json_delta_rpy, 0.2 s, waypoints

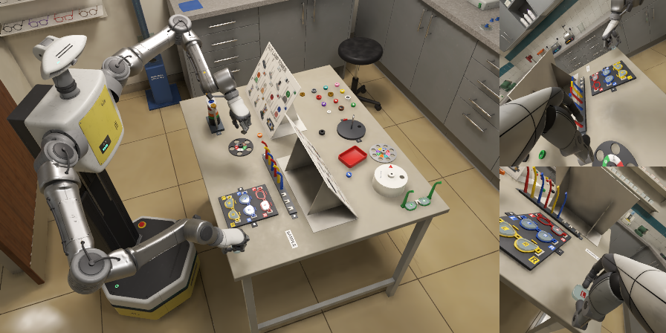R 638 -253 46, 0 0 -100, 88 48 0, 13, tips 17 31 122, 18 72 123, 7 48 70, -11 45 62. L 570 270 153, 0 -1 -100, -72 70 0, 15, tips 16 -29 122, 18 -72 123, 7 -47 80, -11 -44 71. Base. Camera 888 -948 1298, -16 65 -74, 98 16 -7

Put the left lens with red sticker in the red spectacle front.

{"right": {"position": {"x": -21.9, "y": -5.0, "z": 40.8}, "rotation": {"roll": 0.0, "pitch": 0.1, "yaw": -4.4}, "grip": 0.00, "thumb": {"thumb_x": -0.2, "thumb_y": 3.2, "thumb_z": -1.1}, "index": {"index_x": 0.1, "index_y": -3.7, "index_z": -1.1}, "middle": {"middle_x": 0.0, "middle_y": 0.0, "middle_z": -0.1}, "ring": {"ring_x": 0.0, "ring_y": 0.0, "ring_z": -0.1}}, "left": {"position": {"x": -0.3, "y": -0.1, "z": 0.1}, "thumb": {"thumb_x": -0.1, "thumb_y": 0.0, "thumb_z": -0.2}, "index": {"index_x": -0.2, "index_y": 1.2, "index_z": -0.2}, "middle": {"middle_x": -0.1, "middle_y": -0.3, "middle_z": 0.0}, "ring": {"ring_x": 0.0, "ring_y": 0.2, "ring_z": -0.2}}, "base": {"forward": 0.0, "left": 0.1, "turn_left": 0.0}}
